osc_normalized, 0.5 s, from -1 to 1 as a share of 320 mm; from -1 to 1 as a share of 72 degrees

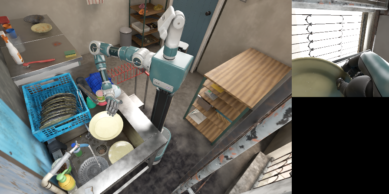R 380 -186 464, 93 33 -16, -10 64 76, 0, tips 16 58 119, 21 71 124, 3 68 124, -12 67 121, -27 69 110. Base. Camera 771 195 1251, -61 -26 -75, -48 87 9

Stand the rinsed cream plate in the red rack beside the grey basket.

[-0.440, -0.113, 0.007, -0.185, 0.011, 0.269, 1.00, 0.000, 0.000, 0.000, 0.000, 0.000, 0.000, 0.000, 0.000, 0.000, 0.000, 0.000, 0.000, 0.000, 0.000, 0.000, 0.000, 0.000, 0.000]
